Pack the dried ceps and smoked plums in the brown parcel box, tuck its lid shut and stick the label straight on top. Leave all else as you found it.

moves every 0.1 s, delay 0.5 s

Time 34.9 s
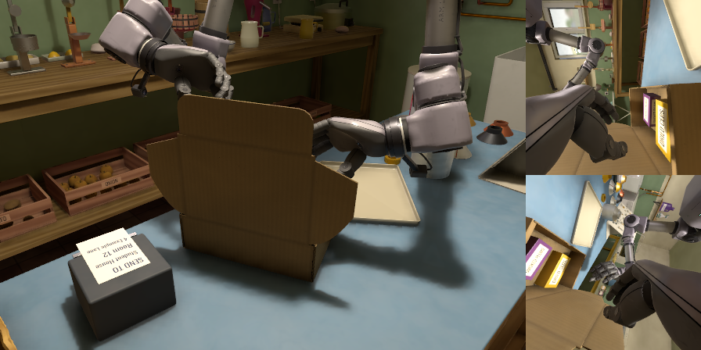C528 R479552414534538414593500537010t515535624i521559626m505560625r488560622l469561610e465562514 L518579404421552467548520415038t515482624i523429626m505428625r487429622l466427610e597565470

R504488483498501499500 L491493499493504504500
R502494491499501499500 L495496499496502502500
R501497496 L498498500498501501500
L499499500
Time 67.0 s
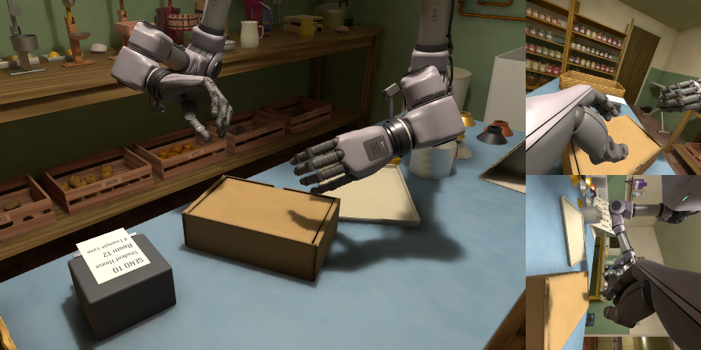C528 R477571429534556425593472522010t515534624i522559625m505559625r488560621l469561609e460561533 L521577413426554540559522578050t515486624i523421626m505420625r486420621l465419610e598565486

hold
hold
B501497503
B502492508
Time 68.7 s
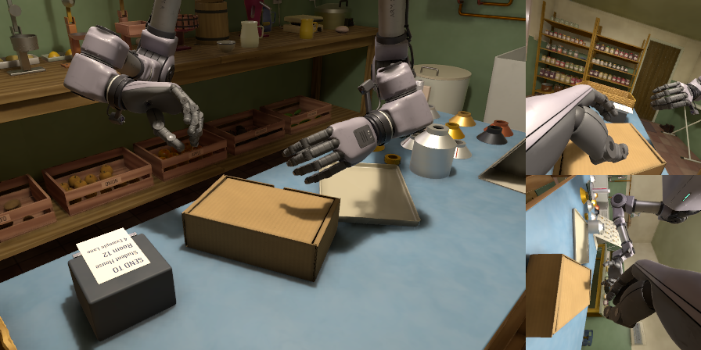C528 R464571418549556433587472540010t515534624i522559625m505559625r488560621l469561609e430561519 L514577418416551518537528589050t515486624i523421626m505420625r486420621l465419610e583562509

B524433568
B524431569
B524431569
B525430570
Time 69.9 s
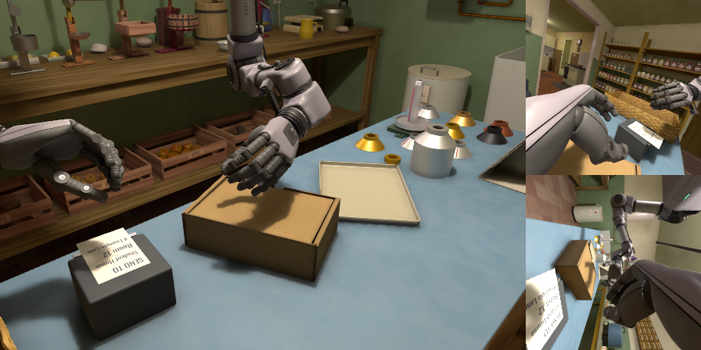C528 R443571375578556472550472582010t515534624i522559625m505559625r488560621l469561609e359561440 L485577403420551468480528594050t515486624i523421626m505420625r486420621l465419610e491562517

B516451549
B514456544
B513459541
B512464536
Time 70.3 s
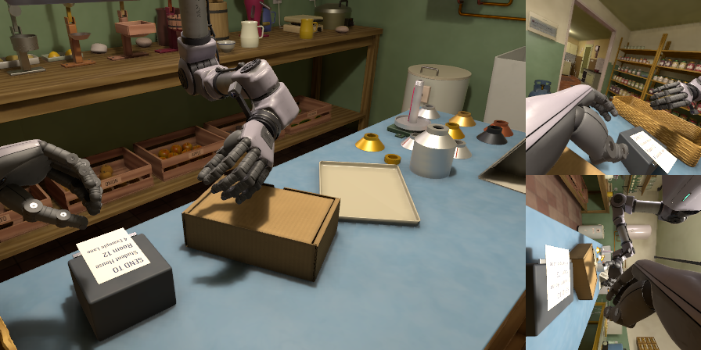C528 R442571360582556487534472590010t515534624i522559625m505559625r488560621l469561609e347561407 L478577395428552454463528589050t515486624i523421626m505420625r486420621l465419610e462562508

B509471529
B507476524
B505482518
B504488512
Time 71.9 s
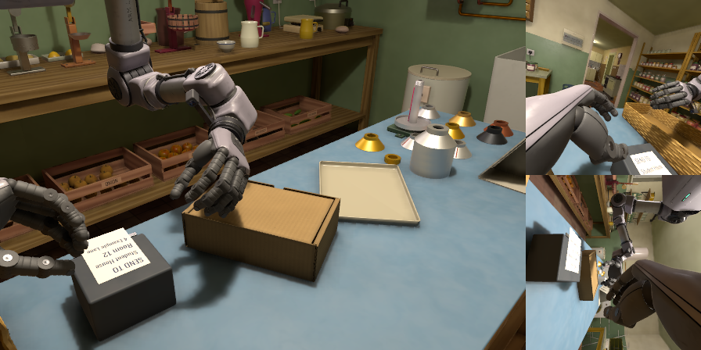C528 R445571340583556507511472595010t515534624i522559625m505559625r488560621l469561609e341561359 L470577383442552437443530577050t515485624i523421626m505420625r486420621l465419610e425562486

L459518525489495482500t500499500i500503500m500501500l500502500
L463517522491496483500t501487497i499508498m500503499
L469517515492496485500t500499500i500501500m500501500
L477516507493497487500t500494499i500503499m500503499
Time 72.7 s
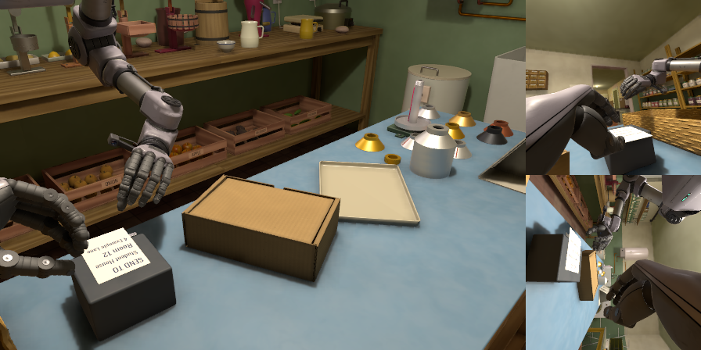C528 R445571340583556507511472595010t515534624i522559625m505559625r488560621l469561609e341561359 L439591402480550416458574553021t516470623i522436625m505432625r487433621l467431610e398544508

hold
L500500499500500500500
hold
hold
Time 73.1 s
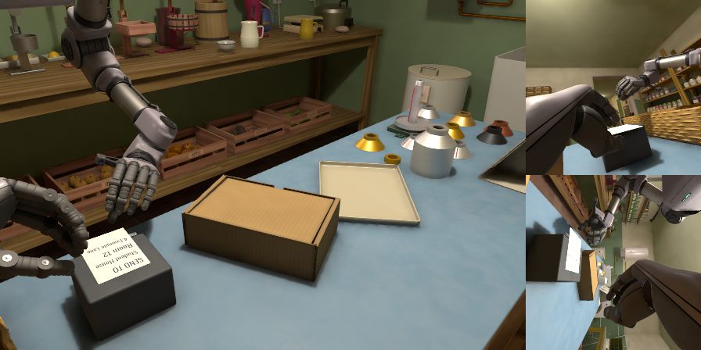C528 R445571340583556507511472595010t515534624i522559625m505559625r488560621l469561609e341561359 L435596400488547412465581547025t515473625i522433625m505433626r487433621l467431610e395545505

hold
L502503492t500498500i500502500m500502500r500503500l501503500
L504505484t501492498i500504499m500503499
L507503481t500498500i500502500r500501500l500502500
L509502484t500495499i500503499m500502499r500501500l500501500
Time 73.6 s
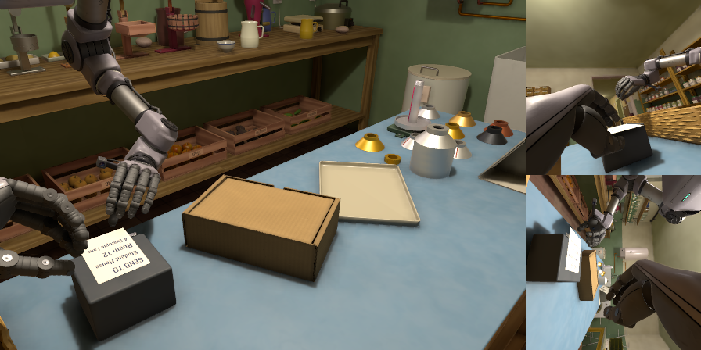C528 R445571340583556507511472595010t515534624i522559625m505559625r488560621l469561609e341561359 L436596399488546412465581547026t515474625i522433626m505433626r487433621l467431610e396546503

L509501487t501492498i500505499m500503499
L508500489t500501500i500499500m500500501
Li500498501m500499501
L501500499
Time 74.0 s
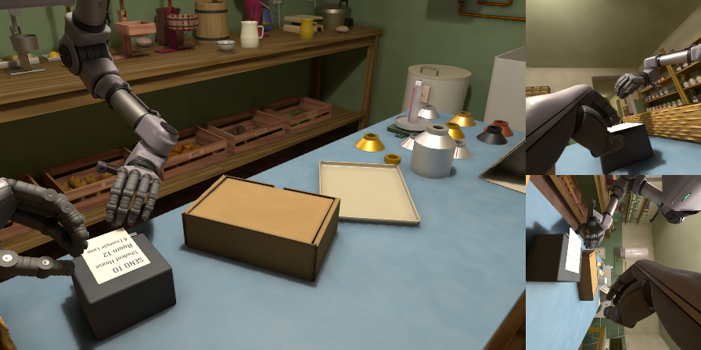C528 R445571340583556507511472595010t515534624i522559625m505559625r488560621l469561609e341561359 L437597395488546412465581547019t515470624i522436625m505435625r488435621l468434610e395548500

L500500500
hold
hold
hold
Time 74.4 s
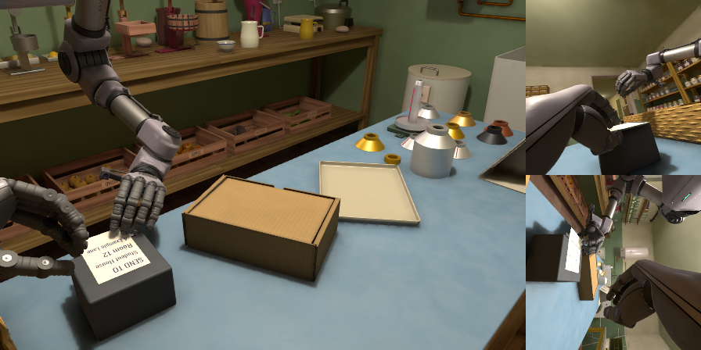C528 R445571340583556507511472595010t515534624i522559625m505559625r488560621l469561609e341561359 L440598390488546412465581547014t516466623i522438625m505437625r488436621l468434610e396551494

Lt500498501i500505500m500504500r500503500l501505500
Lt500496501i499506500m500506500r500504500l501506500
Lt500496500i499506499r500504500l501507499
Lt500494500i499507500m500506500r500504500l501507499
Lt500494500i499506500m500506500r500499500l501506500
Lm500506500r500499500l501504500
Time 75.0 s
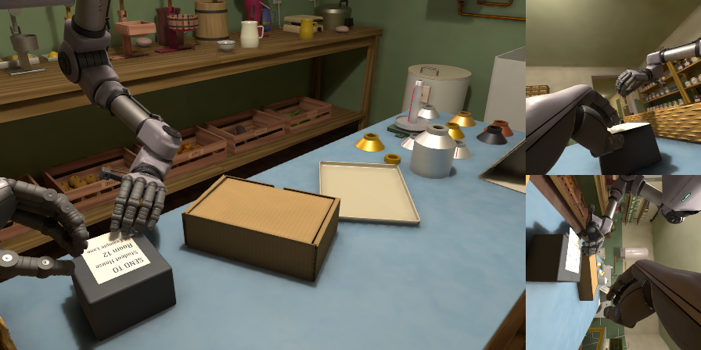C528 R445571340583556507511472595010t515534624i522559625m505559625r488560621l469561609e341561359 L440598390488546412465581548020t515470624i522435626m505435626r488436621l468434610e397551494

Lt500498499i500502499m500502499r500501500l501504500
Lt500495498i500503499m500503498r500501500l501504500
Lt501491496i500504498m500504497
Lt501490496i500505498m500505497r500502499
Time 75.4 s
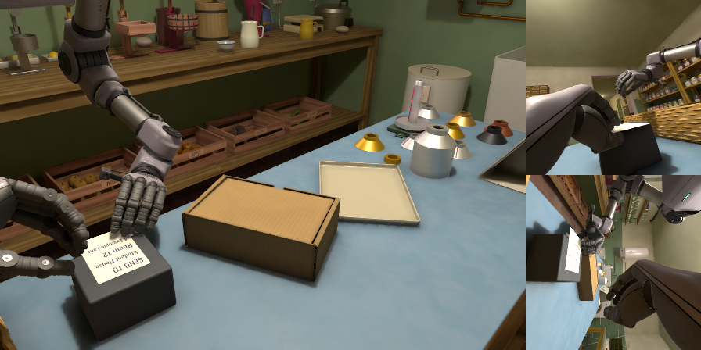C528 R445571340583556507511472595010t515534624i522559625m505559625r488560621l469561609e341561359 L440597390488546412465581547009t515466624i521442625m505442626r488439622l470442609e397551494

Lt501492497m500506497
Li500505498m500507497r500501500l500501500
hold
hold
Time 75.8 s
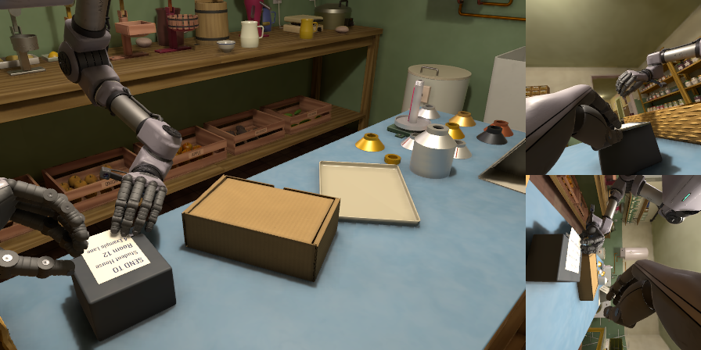C528 R445571340583556507511472595010t515534624i522559625m505559625r488560621l469561609e341561359 L440597390488546412465581547003t515463624i521447625m505442626r488439622l471447609e397551494

Lr500501500
hold
Lr500502499
Lm500506498
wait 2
L498486502
L498470503
L500459500498502501500t501496499m500502499r500499501
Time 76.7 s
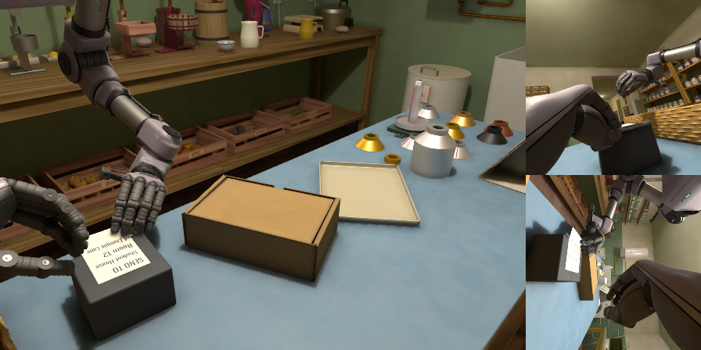C528 R445571340583556507511472595010t515534624i522559625m505559625r488560621l469561609e341561359 L440597389488546412465581547000t515460623i521448625m505443626r488441621l471450609e397551494

L506456492496506503500t500497500
L517465478494511505500t500498500i500504499
L525477469494514506500r500501500
L528484468495514506500t501496499m500501500l500501500
L524485474498512505500
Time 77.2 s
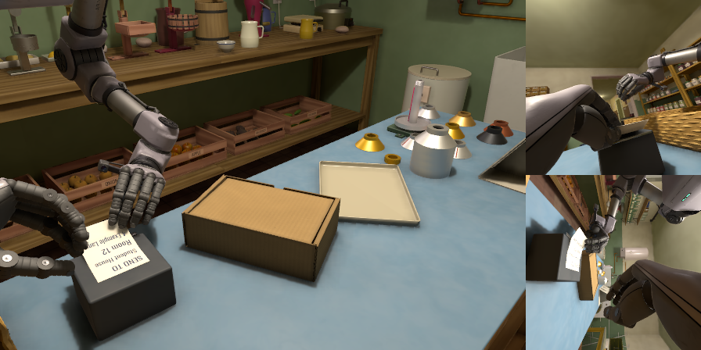C528 R445571340583556507511472595010t515534624i522559625m505559625r488560621l469561609e341561359 L440591390488546412465581548000t515459623i521448624m505446625r488442621l471450609e393549495

L519487481500509504500
L515490486501506503500
L509494493i500505498
hold
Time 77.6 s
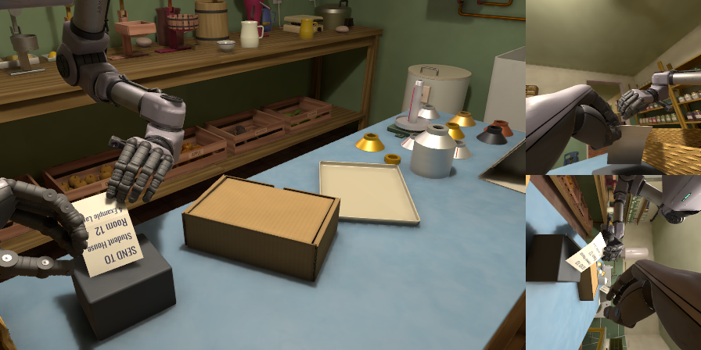C528 R445571340583556507511472595010t515534624i522559625m505559625r488560621l469561609e341561359 L445577382473539412467582547000t515460624i521449625m505446625r488441622l471450609e399554490

hold
L499501500
B500501500
B499505499
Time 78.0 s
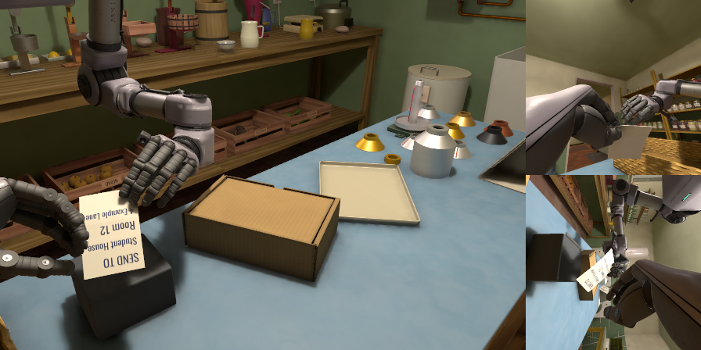C528 R445571340583556507511472595010t515534624i522559625m505559625r488560621l469561609e341561359 L453571373458536417469580550000t515460624i521449625m505446625r488442621l471451609e411561480

B497513496
B494522493
L501500501 B491532491
B489540489
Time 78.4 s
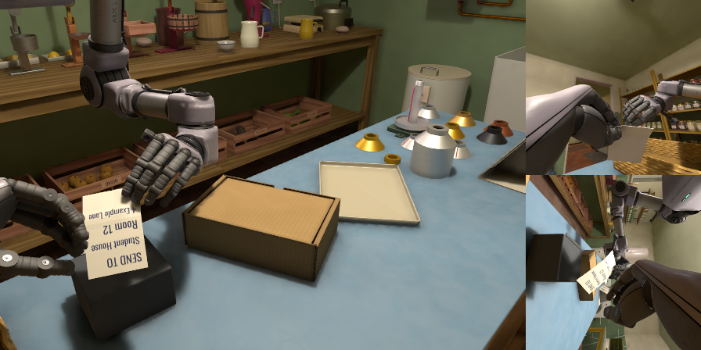C528 R445571340583556507511472595010t515534624i522559625m505559625r488560621l469561609e341561359 L454570373458536417469580551000t515460624i521449625m505446625r488442621l471451609e412562480

B488548486
B486553484
B485559483
B484562482
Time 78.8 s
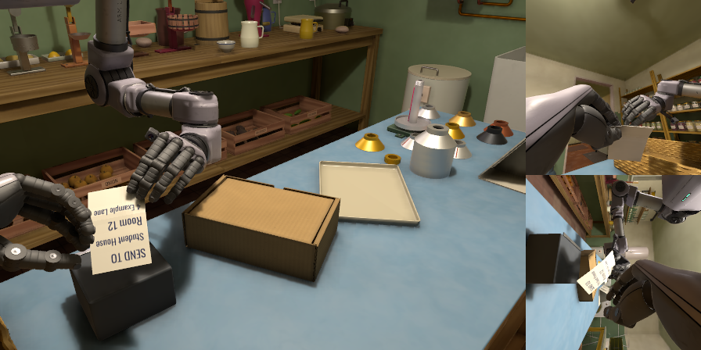C528 R447571343583556506512472595010t515534624i522559625m505559625r488560621l469561609e343561364 L456570376457536417469580551000t515460624i521449625m505446625r488442621l471451609e415561484

B483566481
B483568480
B483567481
B483567481
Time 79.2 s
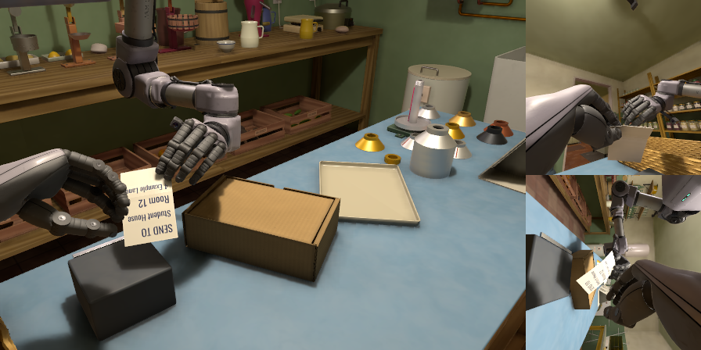C528 R453571359583556503515472595010t515534624i522559625m505559625r488560621l469561609e350561383 L463570392453536419471580552000t515460624i521449625m505446625r488442621l471451609e427562501

B483565481
B485560482
B486555484
B487549486
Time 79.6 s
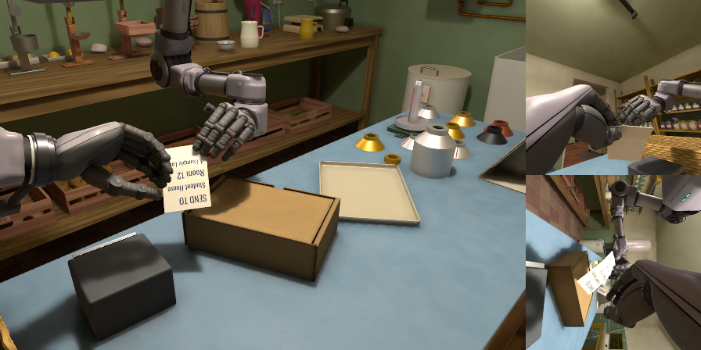C528 R462571381583556499521472594010t515534624i522559625m505559625r488560621l469561609e361561411 L475570413449536422474580554000t515460624i521449625m505446625r488442621l471451609e444562524

B489543487
B491535490
B493526493
B495517495
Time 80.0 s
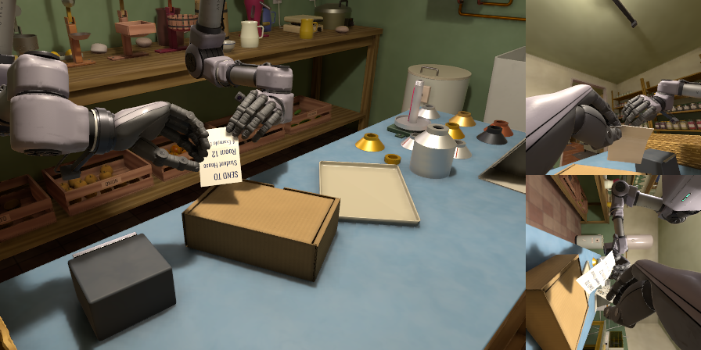C528 R473571403583556494526472592010t515534624i522559625m505559625r488560621l469561609e373561438 L487570434445536425477580555000t515460624i521449625m505446625r488442621l471451609e463562546

B498507498
hold
hold
hold
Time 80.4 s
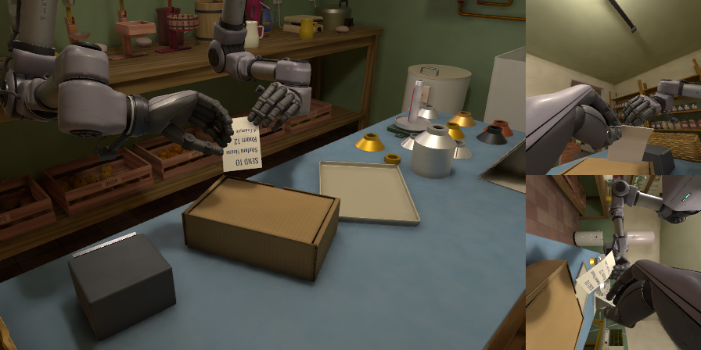C528 R481571417582556491529472591010t515534624i522559625m505559625r488560621l469561609e383561456 L497570447442536427479580556000t515460624i521449625m505446625r488442621l471451609e477562560

hold
R499501497505503500500 L506500486501503501500
R498503494510506501500 L512499471502506503500
R498504491513509501500 L518498458503508504500
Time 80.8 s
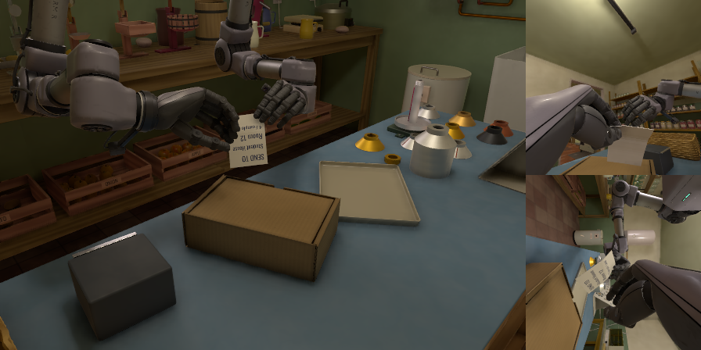C528 R483571420582556490530472591010t515534624i522559625m505559625r488560621l469561609e385561460 L499570450441536427480580556000t515460624i521449625m505446625r488442621l471451609e480562564

R498506491516511502500 L521499453504509504500
R497506490517511502500 L522499450504510504500
R497505489517511501500 L522499449504511505500t502494498i499507497m500501500r500501500
R497505490515510501500 L521499452504510504500t502493498
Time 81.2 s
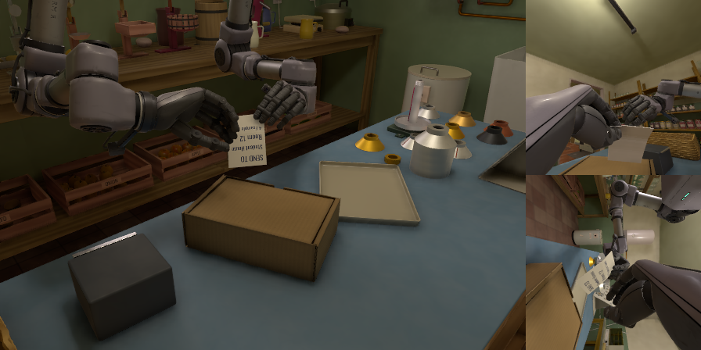C528 R483571420582556490532469590010t515534624i522559625m505559625r488560621l469561609e384561459 L499571448440536429480580557000t515460624i521449625m505446625r488442621l471451609e481562561

R498505492514509501500 L517500458504508503500t502492498
R498504493512508501500 L506503466506507502500m500502499r500501500
R498504494510507501500 L495507475508506501500i499507497l500501500
R498503496508505501500 L488508488507503500500i499508497m500503499
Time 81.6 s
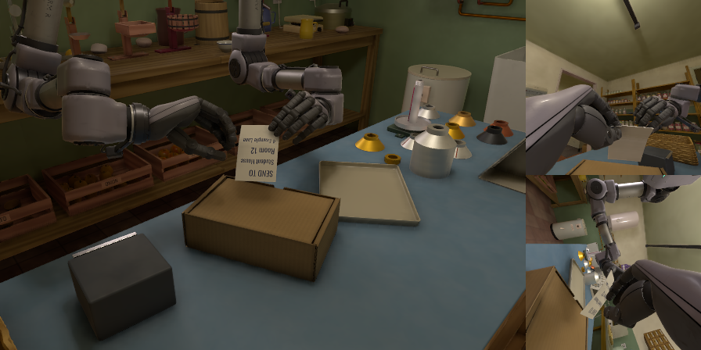C528 R482574416579560491545452575010t515534624i522559625m505559625r488560621l469561609e380559459 L507570429429535439483576563000t515460624i521449625m505446625r488442621l471451609e494566538

R499501497506504500500 L486506499505501498500t501494498i499507498m500502500r500501500
R499501498503502500500 L490504504t501495498i499506498
R499501499502501500500 L495502502
L499501500501500500500
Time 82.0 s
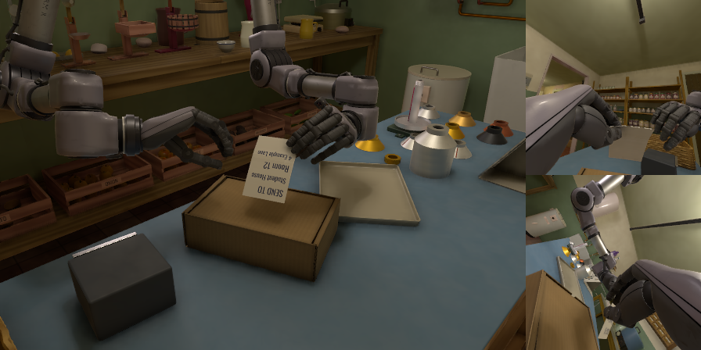C528 R481576412577563494555438556010t515534624i522559625m505559625r488560621l469561609e377558458 L513570411419534452489571570000t515460624i521449625m505445626r488443621l471451609e507561517

R500500500
hold
hold
R504504498 L501510502501498499500
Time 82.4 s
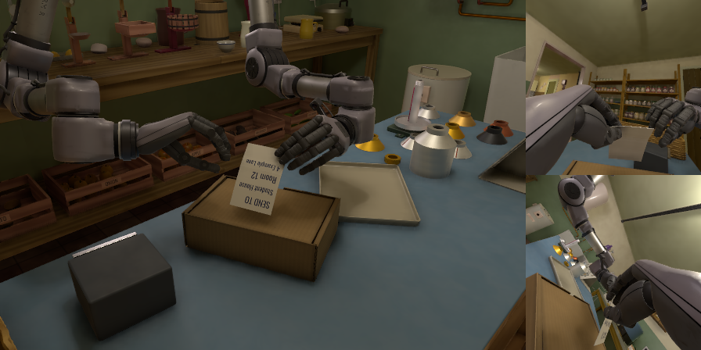C528 R480577410577564495558434547010t515534625i522559625m505559625r488560621l469561609e376558458 L508573409418538458492565575000t515460624i521450625m505446626r488444621l472452609e504560513

R508509496 L502520504503497498500
R510511496 L504524508
R509510496 L505523510501499499500
R508509496 L505522512
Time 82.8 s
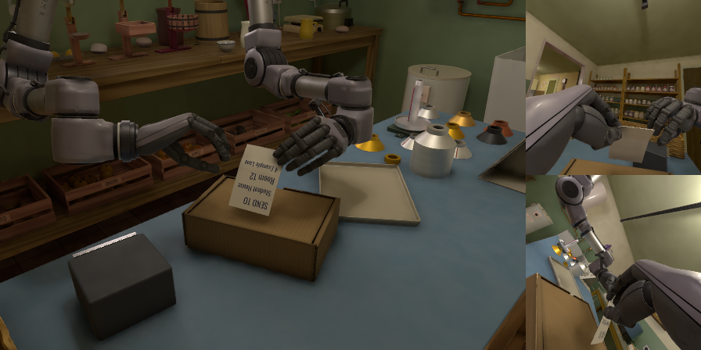C528 R480577410577564495558433546010t515534624i522559625m505559625r488560621l469561609e376558458 L508573409418539458492565576000t515461624i521450625m505446626r488444621l472452609e503560513

R508509496 L505522512
R507507496 L505519510
R507506497 L504515507
R511511495 L501509504
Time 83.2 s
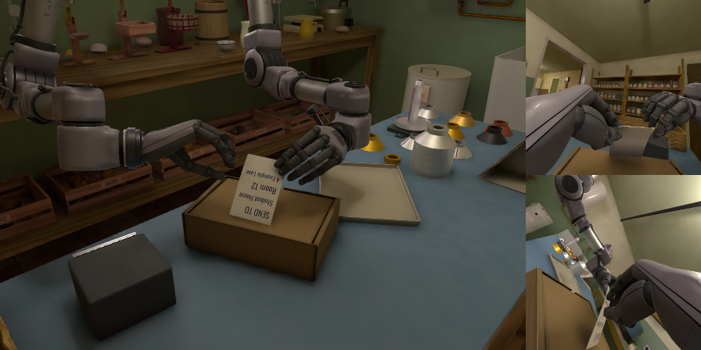C528 R483580409577564495558433546010t515534625i522559625m505559625r488560621l469561609e381559459 L509580411420541457491563577000t515461624i521450625m505446626r488444621l472452609e504561515

R517515493
R520518493 L500500500
R517519494
R510518497
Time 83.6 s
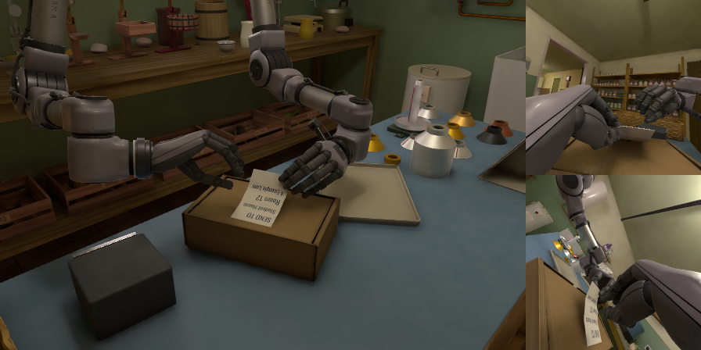C528 R486583407577564495558433547010t515534624i522559625m505559625r488560621l469561609e386561458 L511589415420541456491563577000t515461624i521450625m505446626r488444621l472452609e507561518

R503515499
R500509500
hold
Rt501494502
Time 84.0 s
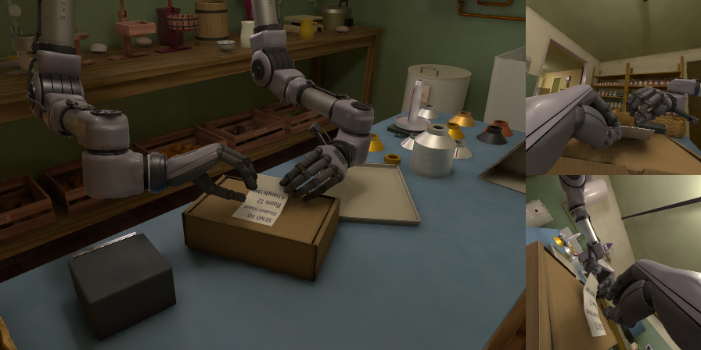C528 R492589405577564495558433546010t515534624i522559625m505559625r488560621l469561609e395563457 L511591416420542456491563577000t515461624i521450625m505446626r488444621l472452609e508561519

Rt502493502
Rt502492502 Lt501495499i500503499
Rt502491502 Lt500498500i500501500m500501500
Rt502490502 L500500501t500501500i500499500m500499500
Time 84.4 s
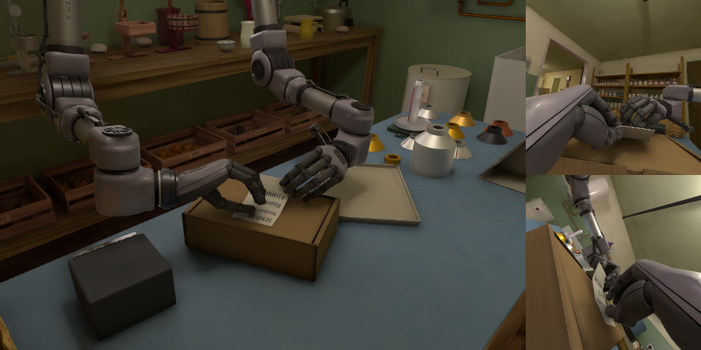C528 R495595404577564495558433547006t514539623i522559625m505559625r488560621l469561609e400563456 L511591416420542457491563577000t515461624i521450625m505446626r488444621l472452609e508561519

Rt503489503 Lr500499500l500499500
Rt503489503 Lt500501500i500499500m500498500r500498500l500498500
Rt503488503 Lt500502500i500499500m500498500
Rt503488503 Lt500504500i500497500m500496500r500496500l499496500
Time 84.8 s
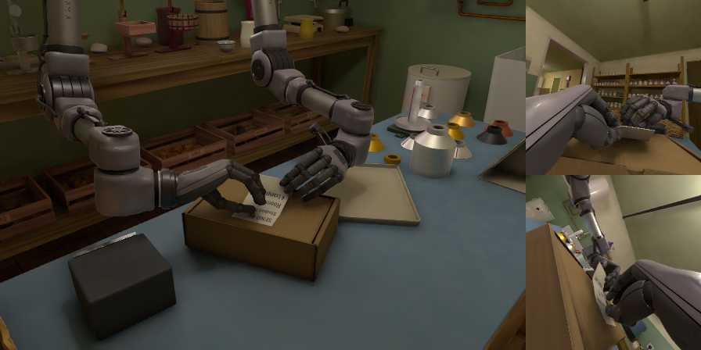C528 R495595404577564495558433547005t514539623i522559625m505559625r488560621l469561609e400563456 L511591416420542457491563577000t515461624i521450625m505446626r488444621l472452609e508561519

Rt502487503 Lt500509500i501491500m500493500r499493500l499494500
Rt502486503 Lt501513499i501487500m500491499r499491500l497486500
Lt501515499i501488500m500491499r499491500l497484500
Rt502485503 Lt501512499r500495500l498489500
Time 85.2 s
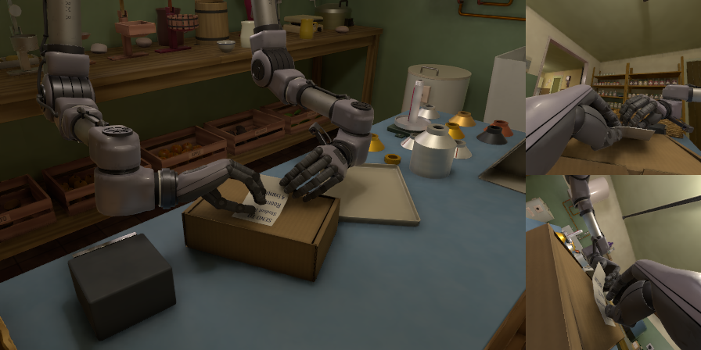C528 R495594404577564495558433547006t515538623i522559625m505559625r488560621l469561609e400563456 L511591416420542457491563577000t515462624i521449625m505445626r488443621l471451609e508562519

Lt501509500r500499500l499494500
Rt502485503 Lt500500501
Rt502485503 Lt499494501
Rt502484503 Lt499493501m500501500
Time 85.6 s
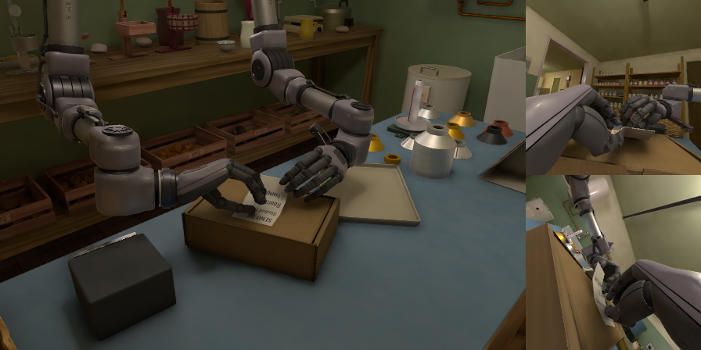C528 R495594404577563495558433547007t515538623i522559625m505559625r488560621l469561609e400563456 L511591416420541457491563577019t515472624i522439625m505437626r488435621l469441609e508562519

Lt500495500i500499500
Rt502484503
Rt502483503
L500500501
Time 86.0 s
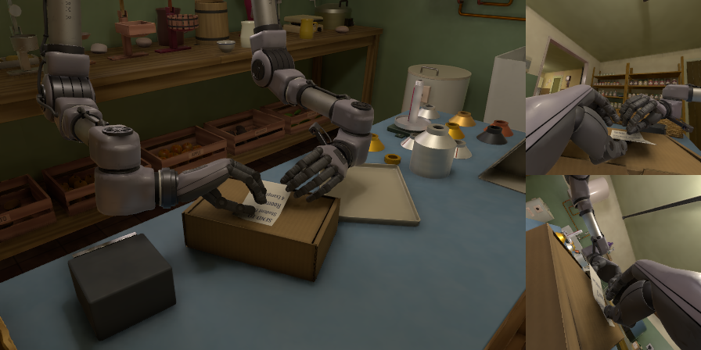C528 R495594404577563495558433547008t515536624i522559625m505559625r488560621l469561609e400563456 L511591416420542457491563577032t516480624i522434625m505432625r487433621l468432609e508562519

L501500502
Rt501482503 L501500504
L501500504
hold
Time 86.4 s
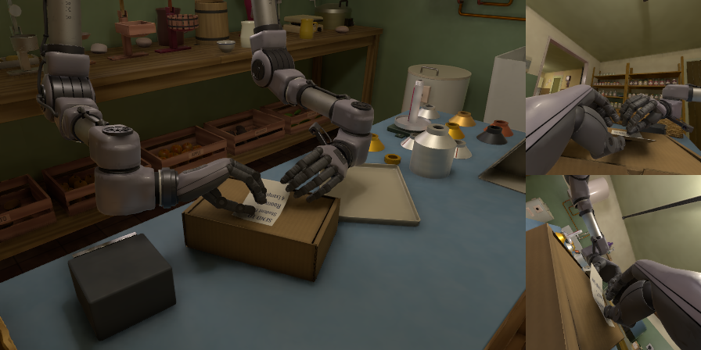C528 R495594404577563495558433547008t515536624i522559625m505559625r488560621l469561609e400563456 L511591416420542457491563577025t515474624i522433625m505433625r487433621l468432609e508562519

Rt501482503
hold
Rt501481503
L500500501
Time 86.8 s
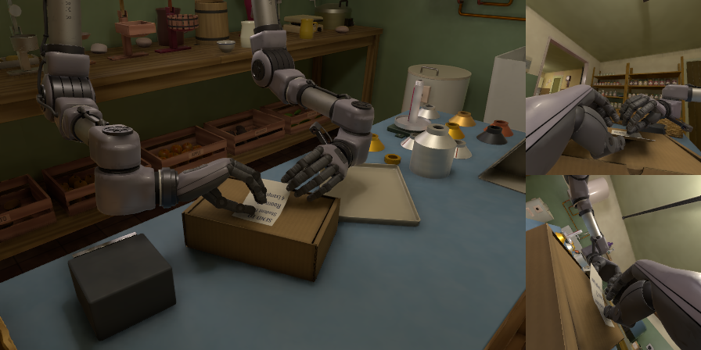C528 R495594404577563495558433547009t515536624i522559625m505559625r488560621l469561609e400563456 L512591417420542457491563577025t515474624i522433625m505433625r487433621l468432609e508562519

L502499505
L504499510
L506498515
R499506502t501480502 L506497517
R503506507 L508493514
R507506514t501480502 L509490510
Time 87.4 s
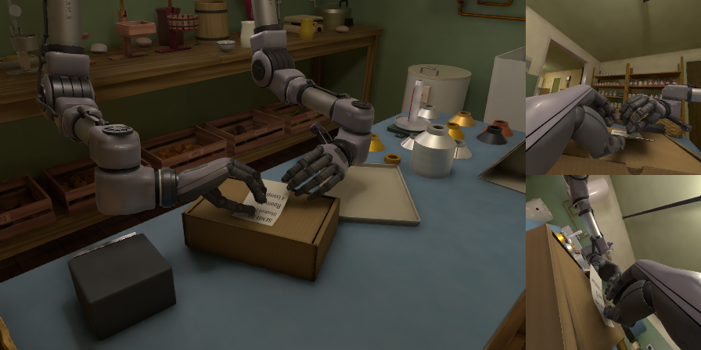C528 R495594404577563495558433547009t515535624i522559625m505559625r488560621l469561609e400563456 L512591418420542457491563577025t515474624i522433625m505433625r487433621l468432609e508562520

R510506519 L510488509
R511507521t505485502 L511488510
R511508522 L511488511
R511508522t508489503 L510488510
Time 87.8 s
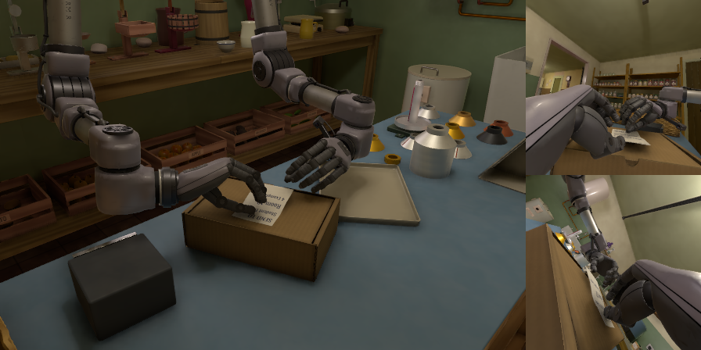C528 R495594404577563495558433547010t515535624i522559625m505559625r488560621l469561609e400563457 L515590424420542457491563577025t515474624i522433625m505433625r487433621l468432609e509563525

R510508523t509490503 L510488510
R510508523502500501500t510491503 L510489510
R509508521t512492502 L509490509
R508508519t512493502 L508491508
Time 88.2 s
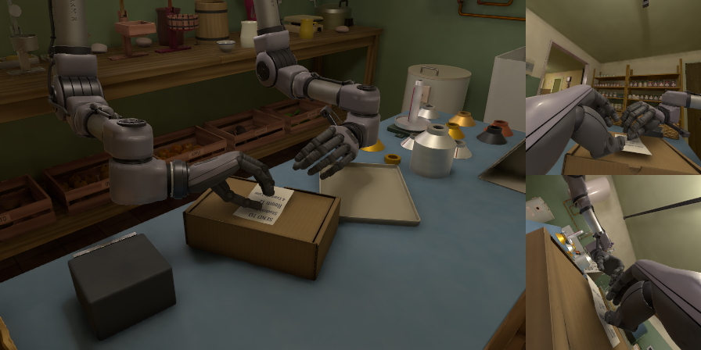C528 R500593410577563494558434547015t510529624i522559625m505559625r488560621l469561609e403564462 L519584427420542457491563577025t515474624i522433625m505433625r487433621l468432609e511564530

R504508513t513493502 L504495505
Rt513493501
Rt512492501
L500500501
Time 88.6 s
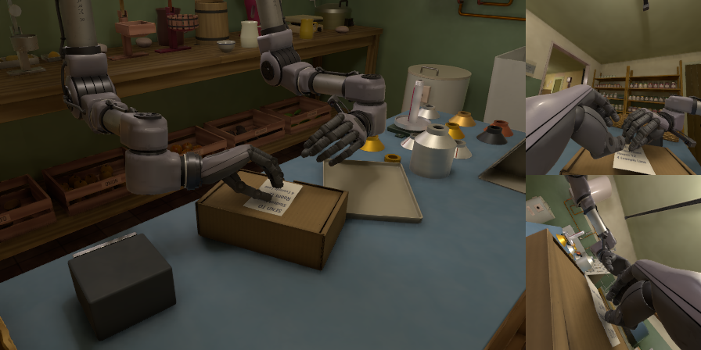C528 R504593417577564494558434547014t510530625i522559625m505559625r488560621l469561609e407565470 L523579431420542457491563577025t515474624i522433625m505433625r487433621l468432609e514563534

R499505504 L501499501
R499498505502499501500 L506495501
R500491505504498501500 L511490500
R504491505511492502500t505492502 L516486498
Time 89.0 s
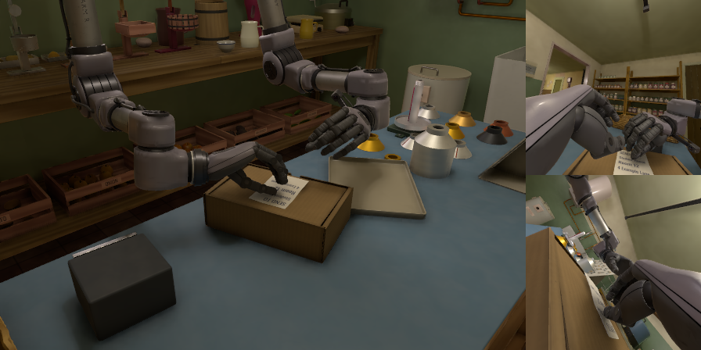C528 R506594421577564494558434547010t515535624i522559625m505559625r488560621l469561609e409566474 L525577432420542457491563577025t515474624i522433625m505433625r487433621l468432609e516563536

R508496505517486503500t504497501 L517485497
R509502503517486503500t499501500 L516484497
R507507503514489502500t493506499 L515485498
R503511502509493502500t492507498 L512489498
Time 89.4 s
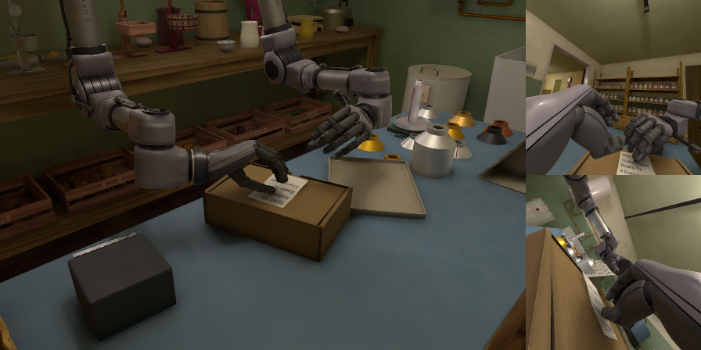C528 R506593421577564496558434547013t520531625i522559625m505559625r488560621l469561609e409566474 L527576432420542457491563577025t515474624i522433625m505433625r487433621l468432609e517563536

R501512501t493506498 L510491498
R500509501t495503499
Rt496499500
Rt497496502
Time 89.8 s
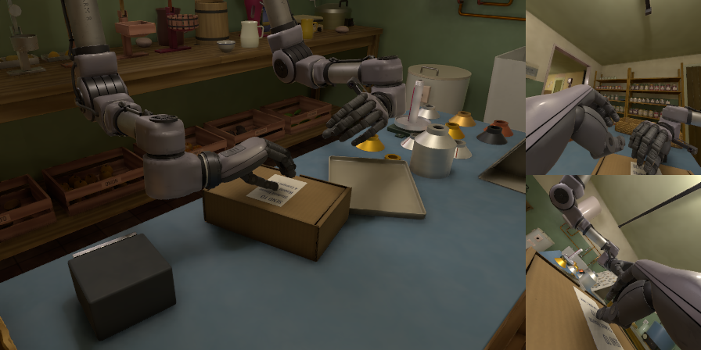C528 R509592424573565522553426541017t524527626i522559625m505559625r488560621l469561609e415565466 L533569431420542457491563577025t515474624i522433625m505433625r487433621l468432609e523561535

Rt497493502 L500500500
Rt498492502
R500502500t498491502
R500503499t498490503
